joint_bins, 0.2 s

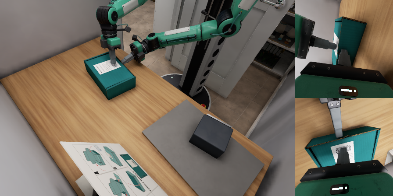R joints 21 2 -28 74 23 -79 23, 594 -43 88, 11 27 -96, -4 96 26, 0. L joints 2 -6 -44 63 87 44 15, 540 -44 57, 96 2 -27, -27 0 -96, 0. Torso joints 902. Base. Camera 869 575 642, -40 -47 -78, -81 58 6

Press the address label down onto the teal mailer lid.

127 128 128 129 128 128 128 0 128 128 128 128 128 128 128 0 128 128 128 128
